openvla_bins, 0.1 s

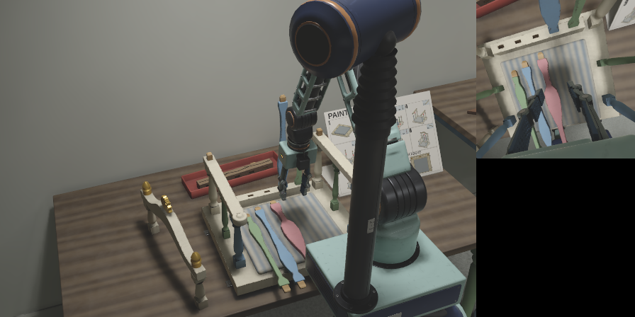R 167 97 1681, -1 75 66, 95 -21 25, 55. Base. Camera 1169, -5 -83 -56

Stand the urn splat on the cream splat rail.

128 138 123 115 132 123 102 128 128 128
